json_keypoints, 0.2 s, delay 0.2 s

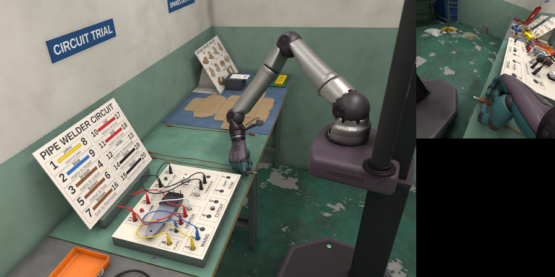R 393 72 784, -33 -7 -94, -19 98 0, 10, tips 17 29 107, 18 65 107, 6 43 75, -10 40 66, -22 39 60. Base. Camera -59 1083 1591, 46 -73 -50, -86 -50 -7
{"arm": {"points": [432.8, 79.5, 897.4, 395.8, 57.0, 784.5, 390.2, 86.1, 784.4], "thumb": [17.4, 29.3, 106.6], "index": [17.9, 64.5, 107.3], "middle": [6.3, 43.4, 74.7], "ring": [-9.9, 40.0, 66.1], "little": [-21.5, 39.0, 59.6]}, "base": [0.0, 0.0, 0.000]}

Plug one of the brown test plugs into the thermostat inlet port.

{"arm": {"points": [433.0, 79.6, 887.6, 395.1, 57.1, 775.0, 389.4, 86.4, 775.0], "thumb": [18.0, 29.2, 106.2], "index": [17.8, 64.7, 107.4], "ring": [-10.1, 40.2, 66.6], "little": [-21.3, 39.3, 60.1]}, "base": [0.0, -0.1, 0.000]}
